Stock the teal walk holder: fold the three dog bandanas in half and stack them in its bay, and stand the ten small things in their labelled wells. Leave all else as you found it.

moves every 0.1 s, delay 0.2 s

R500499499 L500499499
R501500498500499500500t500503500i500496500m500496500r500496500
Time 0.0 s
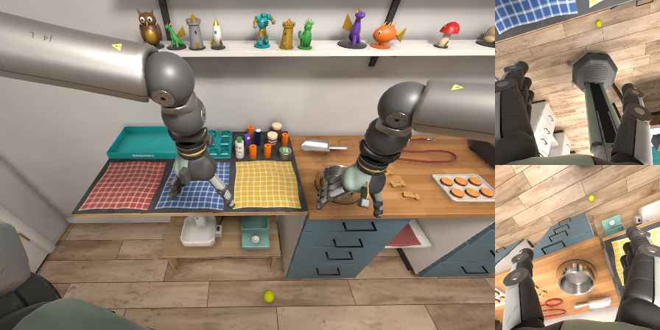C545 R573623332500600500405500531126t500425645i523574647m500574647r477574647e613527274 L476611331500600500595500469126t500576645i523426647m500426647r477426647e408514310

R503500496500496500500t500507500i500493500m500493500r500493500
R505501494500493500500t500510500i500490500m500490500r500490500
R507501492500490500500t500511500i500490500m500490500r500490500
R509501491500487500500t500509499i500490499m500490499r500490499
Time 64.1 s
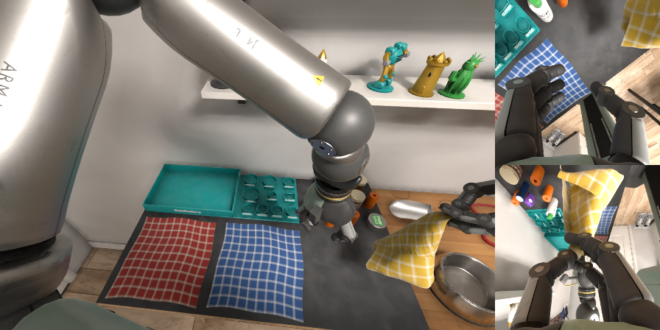C545 R598585300445580523481514403000t500497644i523492643m500512650r477494643e646539209 L547611308519598506567492426036t500528645i523474647m500474647r477474647e469501310

L497501498496484494500
L498501498495485494500
L498501499493486494500
L498502499491487494500
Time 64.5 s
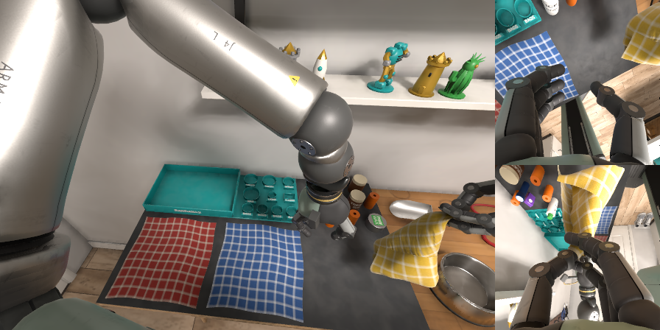C545 R598586300445580523481514403000t500497644i523492643m500512650r477494643e646539209 L547612308525597506581482445036t500528645i523474647m500474647r477474647e464503313

L498503499491488493500
L498503499491487493500
L498504498491487493500
L498505498490487493500
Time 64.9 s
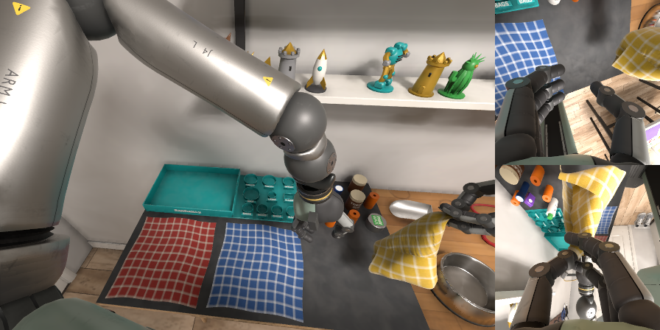C545 R598586300445580523480514403000t500497644i523492643m500512650r477494643e646539209 L547613308534594500588468466036t500528645i523474647m500474647r477474647e457508319

L498505498490488493500
L498506498490487493500
L499506498491487494500
L499507498491487494500e486517507
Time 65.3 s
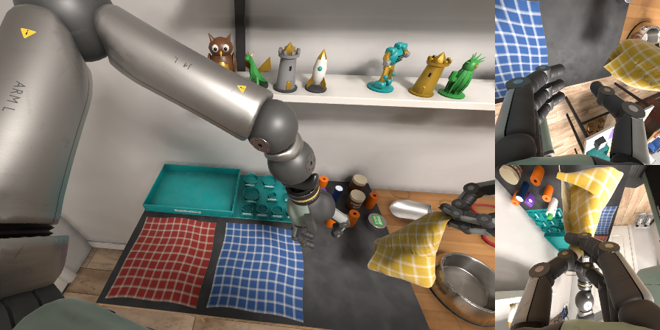C545 R598586300445580523480514403000t500497644i523492643m500512650r477494643e646539209 L547615307544590494589455489036t500528645i523474647m500474647r477474647e448516324

L499507498491487493500e486517506
L499506498491487493500
L498506497490487493500
L498507498490488493500
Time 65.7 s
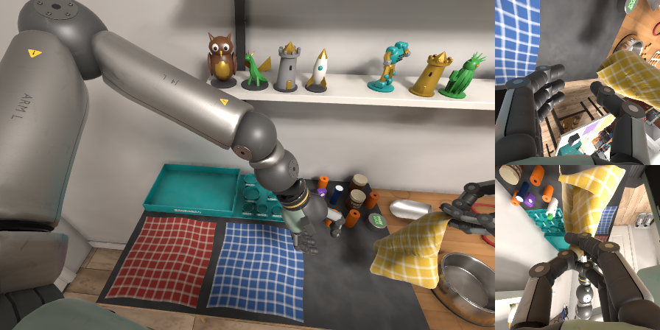C545 R598585300445580523480514403000t500497644i523492643m500512650r477494643e646539209 L547618307554584491584447513036t500528645i523474647m500474647r477474647e442524327

L499507499491488493500
L500506498491487493500
L500506498490487493500
L499506498489489493500
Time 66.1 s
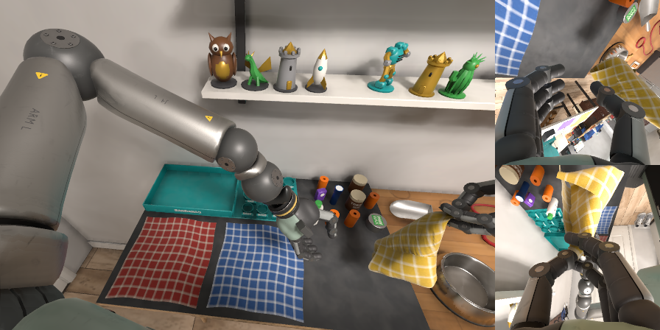C545 R598585300445581523480514403000t500497644i523492643m500512650r477494643e646539209 L547621306564576491573443537036t500528645i523474647m500474647r477474647e435533329

L499505498488490494500
L500505499486491494500
L502506499486492494500
L502506498486492494500
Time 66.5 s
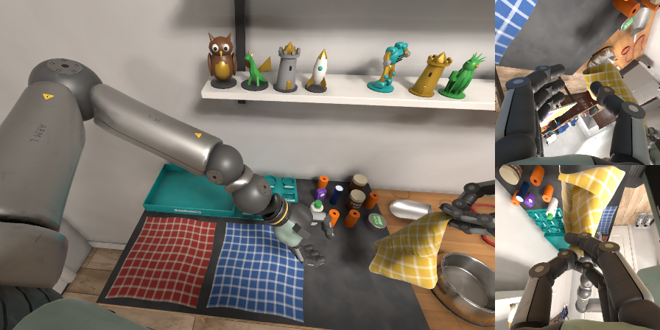C545 R598585300445580523480514403000t500497644i523492643m500512650r477494643e646539209 L548624306572569491561444556036t500528645i523474647m500474647r477474647e428543330

L503505499486492494500e493521499
L503505498486492494500e495519499
L503506498486491494500
L504506498486491494500
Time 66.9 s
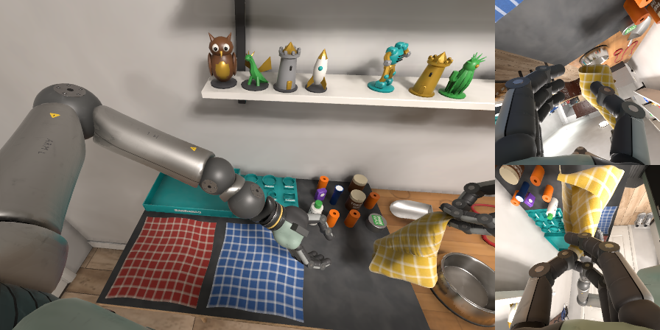C545 R598585300445581523480514403000t500497644i523492643m500512650r477494643e647539209 L549626306580559487546454576036t500528645i523474647m500474647r477474647e424553330

L505505498486492494500
L505505498486492494500
L505505498487492495500
L503503499492495497500
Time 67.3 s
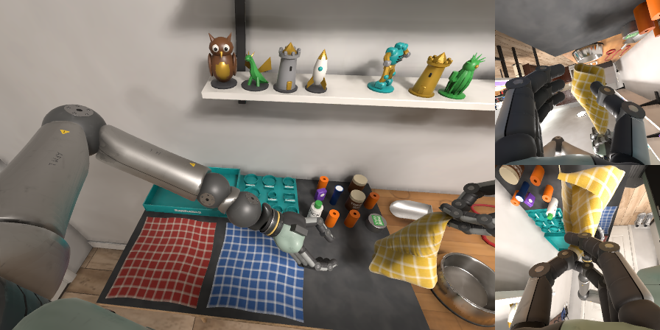C545 R598586300445581523480514403000t500497644i523492643m500512650r477494643e647539209 L552629305586549486532469590036t500528645i523474647m500474647r477474647e422563329

hold
hold
hold
L502502498494497497500
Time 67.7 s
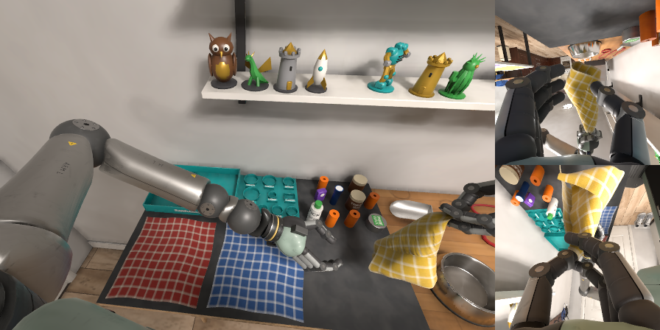C545 R598586300445581523480514403000t500497644i523492643m500512650r477494643e646539209 L554631305590543487524480595036t500528645i523474647m500474647r477474647e421569328

L505504498488493495500
L505505498487492495500
L504504498489493495500
L503503498492495496500
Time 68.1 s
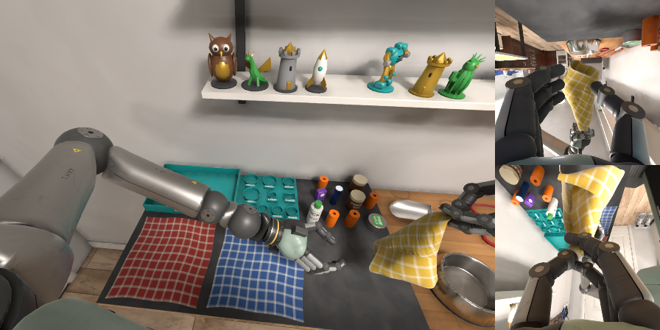C545 R598586300445581523481514403000t500497644i523492643m500512650r477494643e646539209 L555632305592537488517490598036t500528645i523474647m500474647r477474647e421573328

L502502499495497497500
hold
L499500499499500500500
hold
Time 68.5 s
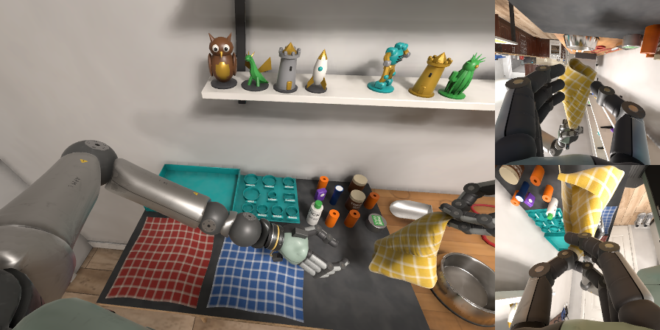C545 R598586300445581523481514403000t500497644i523492643m500512650r477494643e646539209 L557633305595531490510500599036t500528645i523474647m500474647r477474647e421580326

L499499499
hold
hold
L499499499
L500499499
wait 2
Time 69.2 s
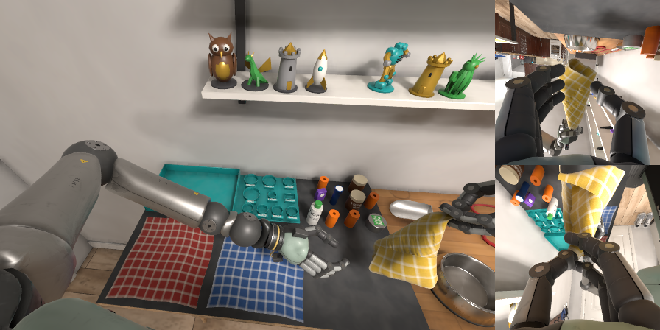C545 R598586300445581523481514403000t500497644i523492643m500512650r477494643e646539209 L557633304594531490510500599036t500528645i523474647m500474647r477474647e421580326

hold
R498499499501499498500
R498499500502497498500
R498499500503494497500
R498499500504492496500
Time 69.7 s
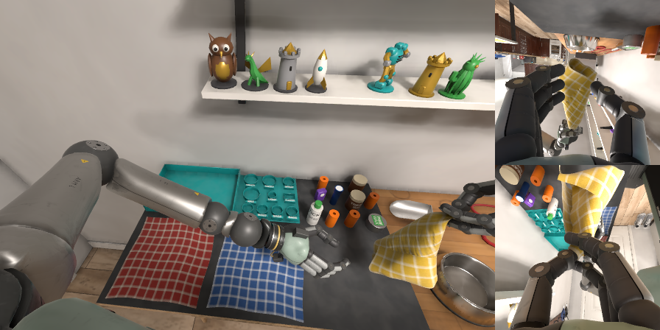C545 R598586300446581523481515403000t500497644i523492643m500512650r477494643e646539209 L557633304594531490510500599036t500528645i523474647m500474647r477474647e421580326

R498498500505490495500
R498498500506489495500
R498498500506489495500
R498499500506489495500
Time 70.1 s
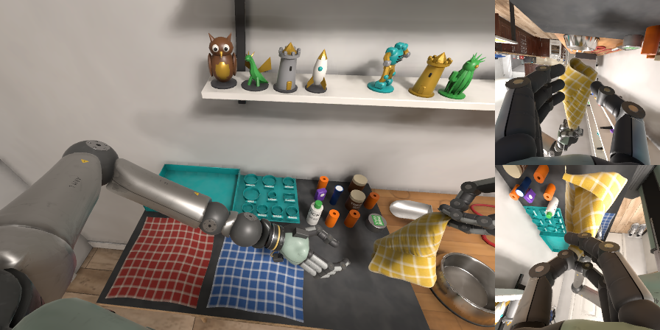C545 R598586300447582522491520402000t500497644i523492643m500512650r477494643e646538211 L557633304594531490510500599036t500528645i523474647m500474647r477474647e421580326

R498499500506489495500
R497498500506489494500
R497498500506489494500
R498499500506489495500
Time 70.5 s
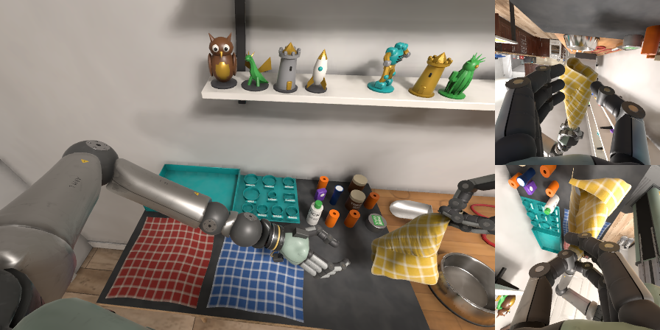C545 R598585301450584520512530405000t500497644i523492643m500512650r477494643e646536212 L557633304594531490510500599036t500528645i523474647m500474647r477474647e421580326

R498499500506488495500
R498498499506489495500
R498498499506489495500e498493501
R498499500506489494500
